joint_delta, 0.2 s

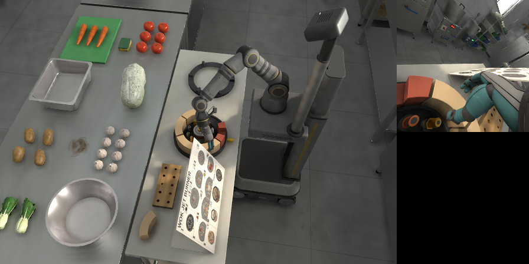R joints -2 36 41 93 16 53 -91, 368 331 104, 1 0 -100, -46 89 -1, 54, tips 13 6 104, 17 72 105, 3 72 105. Torso joints 502. Base. Camera 252 1232 1560, 10 -55 -83, -99 -16 -1

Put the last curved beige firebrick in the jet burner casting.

R520411474555546422629502t500499500i500501500m500501500
